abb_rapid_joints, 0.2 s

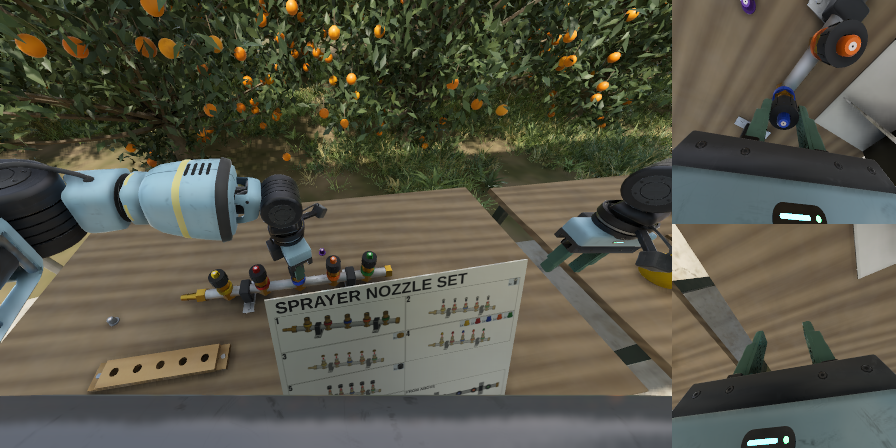R joints 96 80 -79 104 88 -90 24, 418 -479 167, 0 0 -100, 1 100 0, 51. L joints 110 27 -104 104 88 -77 -163, 449 95 109, 0 0 -100, -86 -51 0, 34. Torso joints 469. Base. Camera 153 0 568, 69 0 -72, 0 -100 0
T_ROB_R: MoveAbsJ [96.3,80.3,-78.6,104.3,87.8,-90.0,24.1], vmax, fine, tool0;
T_ROB_R: g_MoveTo 50.5;
T_ROB_L: MoveAbsJ [109.6,27.3,-103.7,103.5,88.0,-77.0,-162.8], vmax, fine, tool0;
T_ROB_L: g_MoveTo 33.7;
Set_torso [468.5];
Set_base [0.0,0.0,0.0];

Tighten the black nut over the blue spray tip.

T_ROB_R: MoveAbsJ [96.3,80.3,-78.6,104.4,87.7,-90.1,24.2], vmax, fine, tool0;
T_ROB_L: MoveAbsJ [109.6,27.7,-103.7,103.8,87.9,-76.9,-163.4], vmax, fine, tool0;
T_ROB_L: g_MoveTo 23.7;
Set_base [-0.1,0.0,0.0];
